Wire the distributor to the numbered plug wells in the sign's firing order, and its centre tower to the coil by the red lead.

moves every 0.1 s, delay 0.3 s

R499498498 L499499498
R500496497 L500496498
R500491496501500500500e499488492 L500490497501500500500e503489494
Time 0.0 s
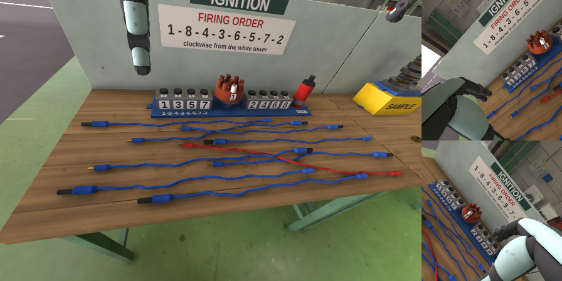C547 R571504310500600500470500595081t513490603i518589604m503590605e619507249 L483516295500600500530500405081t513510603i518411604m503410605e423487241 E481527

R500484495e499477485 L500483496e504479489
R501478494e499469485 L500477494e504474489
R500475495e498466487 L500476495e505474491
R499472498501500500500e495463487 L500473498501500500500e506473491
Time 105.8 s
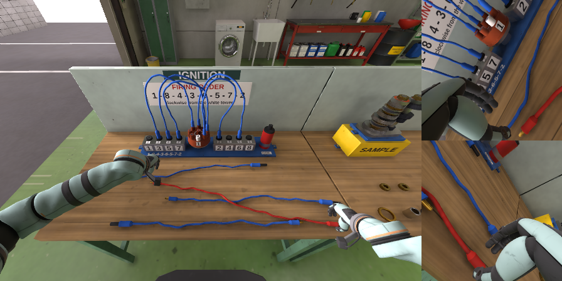C545 R606645297519598498509500600033t513517604i517562606m503562606e634550237 L442631336480598503485500401032t513483605i517439605m504438605e386591269 E500538

L499522498
L499516499
L500508499
hold
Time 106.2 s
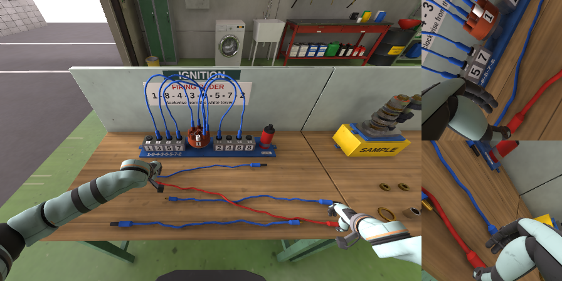C545 R606645297519598498509500600033t513517604i517562606m503562606e634550237 L442642336480598503485500401032t513483605i517439605m504438605e388596266 E500538

hold
hold
R499504499500500499500t500505500i500493499m500494499 L499504500500499500500t500495500i500505500m500505500
R499509499 L499510500
R499510499i500494500m500495500e499511503 L499510499t500495500i500505500m500505500
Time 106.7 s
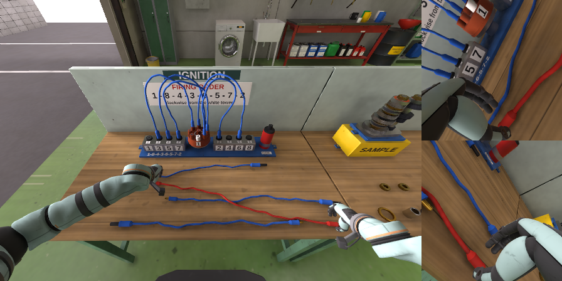C545 R606645297519598498509500600033t513517604i517562606m503562606e634550237 L442645336480598503485500401032t513483605i517439605m504438605e389598265 E500538

R500509499t500504500i500496500m500496500e500507504 L499509499t500495500i500505500m500505500
R499506499t500503500i500496500m500496500e500508501 L500507499t500495500i500505500m500505500
R499503499t500504500i500495500m500495500e500507499 L500504499i500505500m500505500
Rt500504500i500495500m500495500e500501501 Lt499495500i500505500m500505500
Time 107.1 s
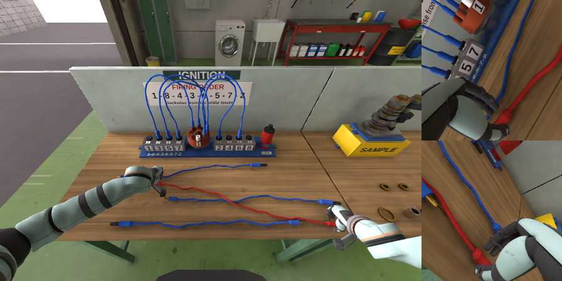C545 R606650297520598498509500600022t513521604i517556605m503557605e634555238 L442650336480598503485500401022t513478605i517444605m504443605e390600265 E500538

Rt500504500i500495500m500495500 Lt499495500i500506500m500505500
R500500499t500504500i501494500m500495500 Lt499500500i500506500m500501500
Rt499500500i500499500m500499500 Li500506499
Rt500506498i500495498m500499499 Lt501492498i500506498m500503499
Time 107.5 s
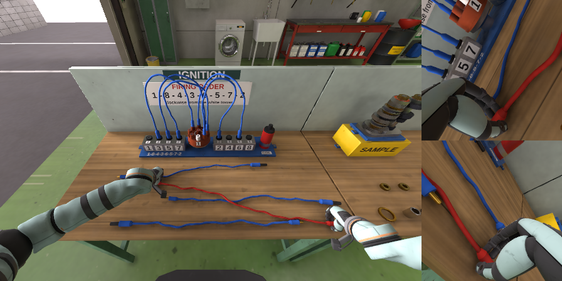C545 R606651297520598498509500600015t513525604i517552606m503552605e635556238 L442651336480598503485500401014t513474605i517447606m504448606e390600264 E500538

R499499499t501513496i500492496m501497498 L499500498500499499500t501484495i500508496m500505497
R500492502501501504500t502517494i500489495m501495497 L499493499501498496500t502479493i500510495m500507497
R500482507503502508500i499490496 L498485501503496492500t502481493
R500471512504503512500t501513496i499491497m500496498 L497475502505494487500
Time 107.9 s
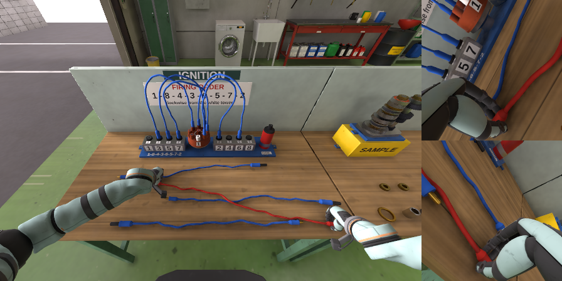C545 R606651297520598499509500600012t513525605i517550606m503550605e635556238 L442651337480598503485500401012t512475605i517451606m504449606e390600265 E500538

R499463517506504517500t501511497i499493498m500497499 L496468503506492482500t501487496i499507498m500505498
R496460521507505520500 L496466504506491480500i499508498
R493462524507505520500i500492497 L496468505506490479500t501486495i499509497e488492488
R490464527507505520500m500496499 L495469506507490479500t501487496i499508497
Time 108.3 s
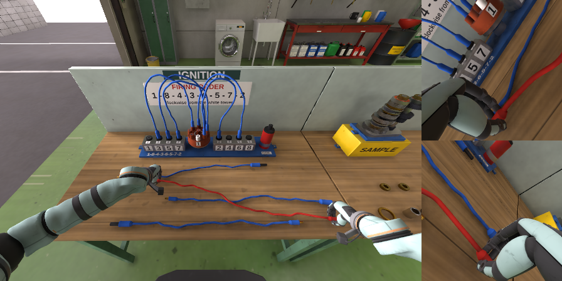C545 R606644301509600501512497599010t513527604i518549605m504550605e634548237 L442645337492599506492506400010t513472605i518450605m503450605e387599262 E500538

R489466528508505521500t501513496i499491497 L495471506507490479500
R488468528508505521500t502515495i499490496m500495498 L496472506507490478500i499509497
R486469528508505521500t502516494 L496473506508490479500i500508497
R484470529508505521500 L496475506508490479500t501486495i500509497
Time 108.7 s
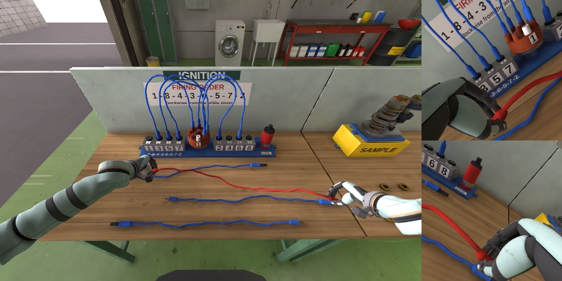C545 R602628312479597512522493597010t513526604i518549605m504550605e633537237 L441631340522596517510515402010t513473605i518450606m503450605e382596256 E500538

R482472528507505521500 L496477505507490478500t502484494i500510496
R479475527507505521500 L495479505507490479500t502482494i499511496m501506498
R477478527508505520500 L495481505507490479500
R474481525508505520500e504544505 L496483505508490479500
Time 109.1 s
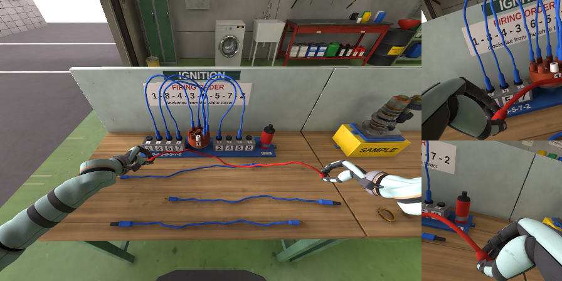C545 R595614326450583525532491594010t513527604i518549605m504549605e633537237 L441619344548582533531519407010t513473605i518450605m503450605e381598249 E500538

R472483524508505521500e501553507 L496486505508490479500
R470484524508506521500e497558509 L495488505507490479500
R467485523508505520500e491560513 L495488505507490479500
R461486523508505520500e483563518 L495488504507490479500
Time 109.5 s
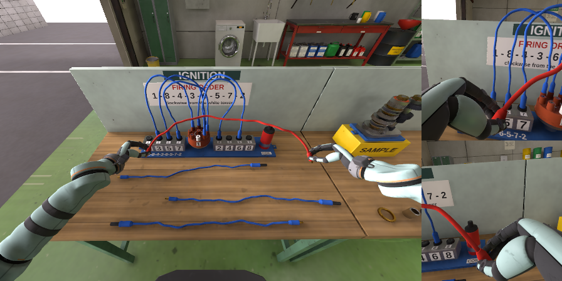C545 R584604338430561537542493591010t514527604i518549605m504549605e634550240 L439610347564559549551515415010t513472605i517450605m504450605e386607243 E500538

R456488521507505519500e474568520 L495490504507491481500
R452496512504503512500e470559519 L494497502504494488500
R452505503502501504500e471544517 L494504500t501488496i500508497m500505498
R462508499t501513497i499491497e477531512 L495507499501499499500
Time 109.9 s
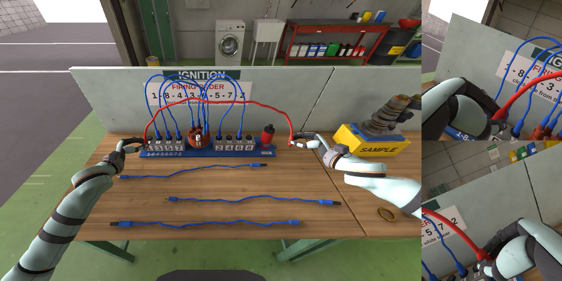C545 R569596349418531549550498586010t514527604i518549605m504549605e630576246 L437604350570530564566504425010t513472605i517450605m504450606e398617239 E500538

R475510498t501510497i499492497m500497499e483521507 L497509498
R488506498 L499505498
Rt501511497
hold
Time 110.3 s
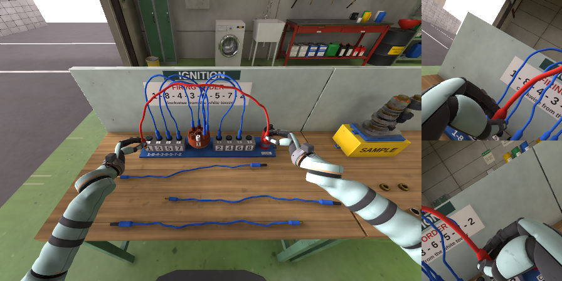C545 R549597353417520552553500585010t513527604i518549605m504549605e618596253 L435605351569520569571500429010t513472605i517450605m504450606e403621236 E500538

hold
hold
hold
hold
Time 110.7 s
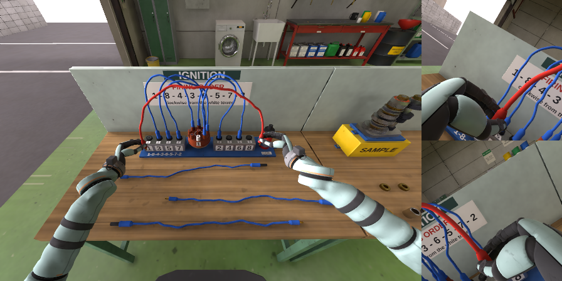C545 R546599353417520552553500585010t513526604i517549605m503549605e616599253 L434607351569520569571500429010t513473605i517450605m504450606e404621236 E500538

hold
B500494500
B500480500
B500465500
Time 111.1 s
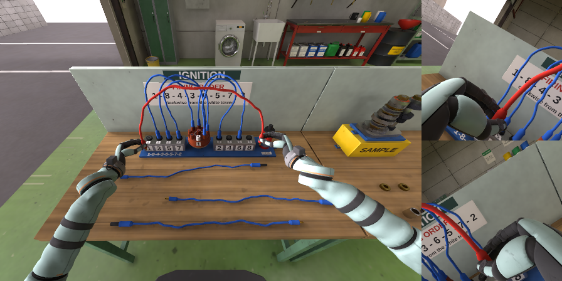C545 R546599353417520552553500585010t513526604i517549605m503549605e616599253 L434607351569520569571500429010t513473605i517450605m504450606e404621236 E500538

B501454500
B501447499
B501446499
B501452500
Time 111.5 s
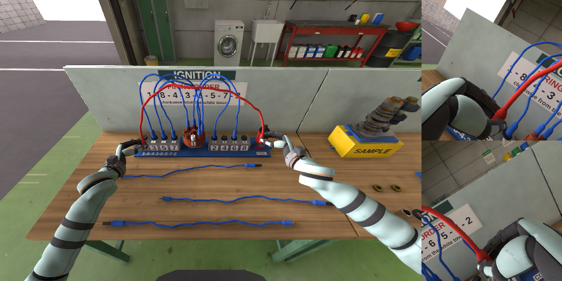C545 R548599353417521552553499585010t513526604i517549605m503549605e617599253 L436607351569520569571500429010t513473605i517450605m504450606e404621236 E500538

L495500499 B501462500
B500476500
B500491500
hold
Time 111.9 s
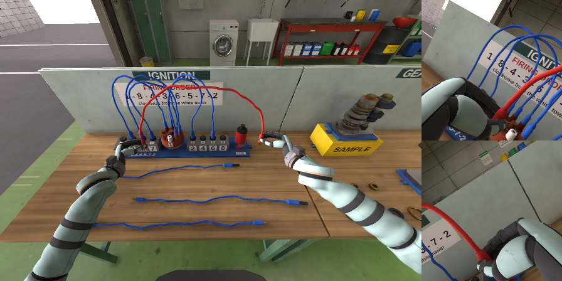C545 R546600353417520552553500585010t513526604i517549605m503549605e612599253 L434606351569520569571500429010t513473605i517450605m504450606e399621236 E500538

hold
hold
hold
hold
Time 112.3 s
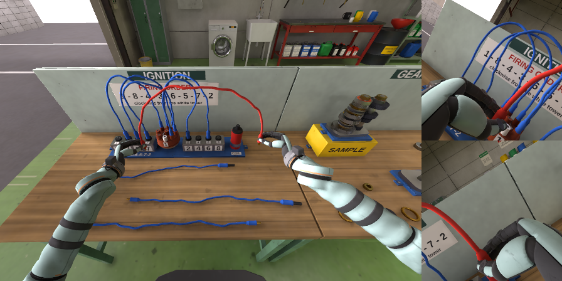C545 R546599353417520552553500585010t513526604i517549605m503550605e616599254 L434607351569520570571500430010t513473605i517450605m504450606e403621236 E500538

Ri500493498
hold
hold
hold
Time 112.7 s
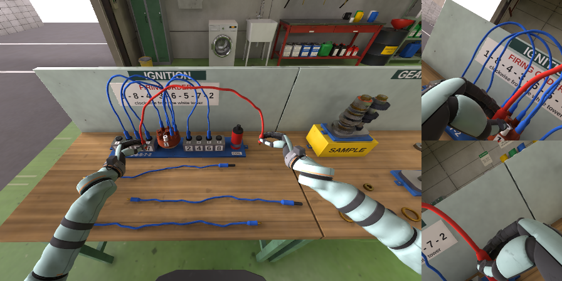C545 R546599353417520552553500585010t513526604i517549605m503549605e616599253 L434606351569520569571500429010t513473605i517450605m504450606e403621236 E500538

hold
hold
R500498511498500500500 L501498510498500500500
R499498525496500500500 L500498523496500500500
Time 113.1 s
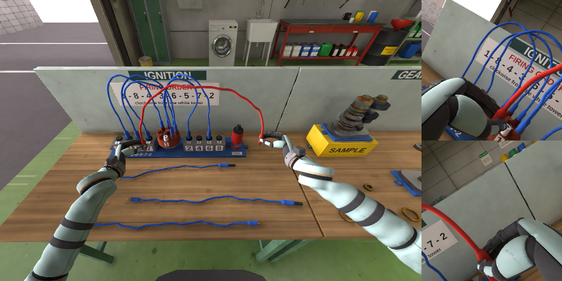C545 R547599353417520552553500585010t513527604i517549606m503550605e616599253 L435607351569520569571500429010t513473605i517450605m504450606e404621236 E500538

R499500539494500500500t501512496i500492497 L500499536495500500500t500487496
R498500549493500500500t501514495i500491496m500496498 L501498545494500500500t500485495i500509497m500506497
R495499551494500500500t502515495i499490496m500495498e484478545 L504498548494500500500t501483494i500510496
R491499548497501500500t502516494i499490496e478482542 L508499546496499500500i500511496m500507497
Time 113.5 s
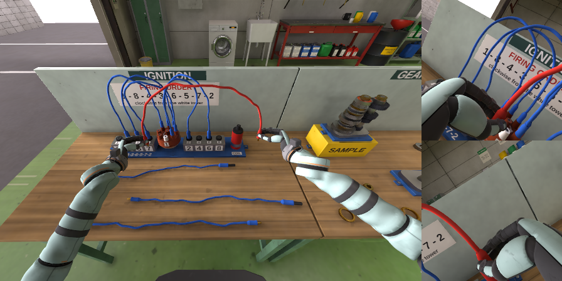C545 R546599361417522551553503585010t513527604i518549606m503550605e615597259 L435607358569522568571497429010t513473605i517450605m504450606e403620242 E500538

R482500538502501500500 L515501539501499500500
R475502527507501500500 L521502530507500501500
R476503517508501500500 L521503521508500501500
R480503510506500500500 L516502515507499500500
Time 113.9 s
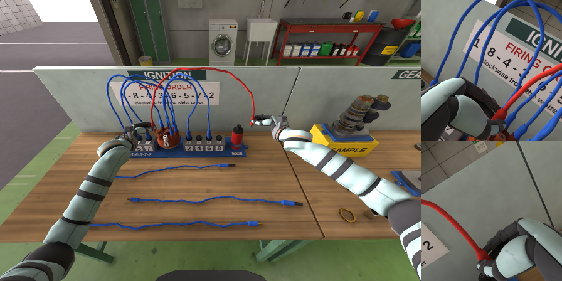C545 R543600382417525549553509585010t513527604i517549605m503550605e608588277 L437607379569527567571492430010t512472605i518451605m504450605e406614261 E500538

R488501504504500500500 L509500507t501485495i499509497m500506498
Rt501510497i500492498m500497499 L503500501501500500500t501487496i499507498m500505498
L501498499
hold
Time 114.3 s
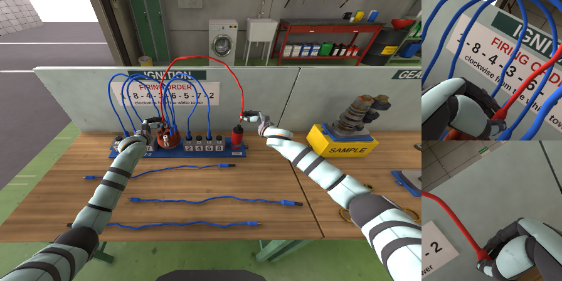C545 R533602390417520551553500585010t514527604i517549605m503550605e593596283 L445609388569520570571500430010t512472605i518450605m504450605e418614270 E500538

R500499499
hold
hold
hold
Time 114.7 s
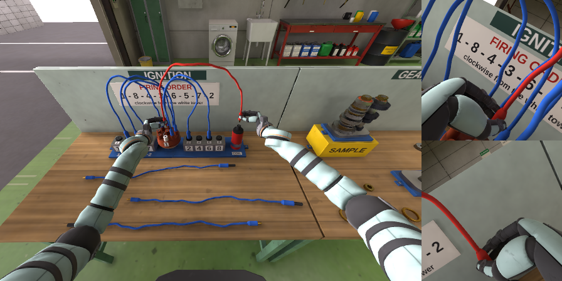C545 R533602390417520552553500585010t513527604i518549606m503550605e593596283 L446609389569520569571500429010t512472605i517450606m504450606e418614270 E500538

hold
hold
hold
hold
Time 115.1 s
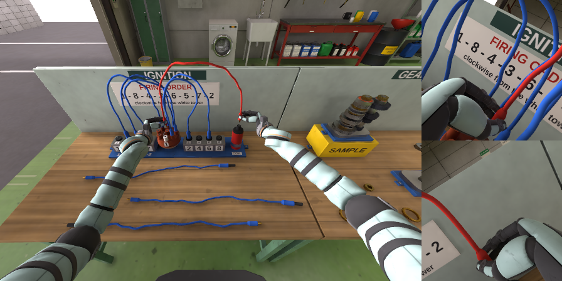C545 R533602390417520552553500585010t513527604i518549606m503550605e593596283 L446609389569520569571500429010t512472605i517450606m504450606e418614270 E500538

R500498499
hold
hold
R500501499501500501500 L499501498
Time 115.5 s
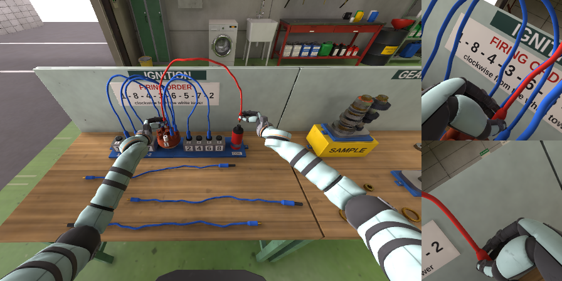C545 R533602390417520552553500585010t513527604i518549606m503550605e593596283 L446609389569520569571500429010t513472605i517450606m504450606e418614270 E500538

R501504500503500501500 L499505498
R501506500503500501500 L499507499
R500506499502500501500 L500506499499500500500
R500507499 L500506498
